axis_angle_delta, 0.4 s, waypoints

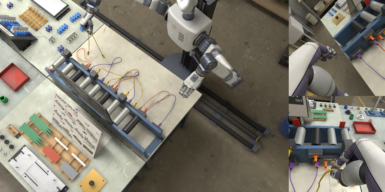R 626 -355 321, 12 44 -89, 96 -26 0, 0, tips 14 41 124, 17 50 125, 7 45 63, -10 43 56, -22 42 51. L 451 399 417, 0 0 -100, -100 0 0, 96, tips 15 12 123, 21 -106 124, 4 -106 125, -13 -107 122, -28 -104 102. Base. Camera 1033 758 1880, -22 -31 -93, -76 65 -3

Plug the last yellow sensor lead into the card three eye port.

right position: -4.8 -2.3 -4.6; rotation: -0.95 0.32 -0.01 2.3; thumb: 0.2 1.1 -0.4; index: 0.2 -1.2 -0.5; middle: 0.0 0.0 0.0; ring: -0.1 0.0 0.1; little: 0.0 0.0 0.0
left position: 0.0 0.0 0.0
base: 0.0 0.0 0.0
